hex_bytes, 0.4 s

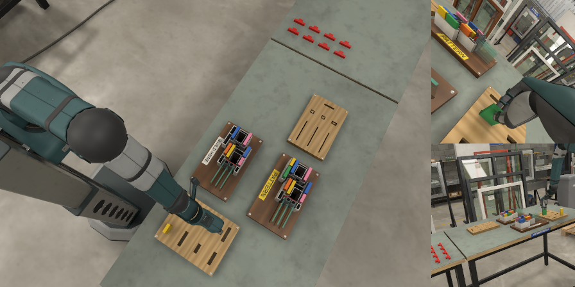R 6 1024 72, 0 100 -1, 85 0 -52, 7, tips 15 35 124, 21 56 126, 4 57 125. Base. Camera 1960, 2 94 33, 100 -2 0

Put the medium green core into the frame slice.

8097FE6FD800800800FFF80280E7FA8027F77EE8037F37F8800800800
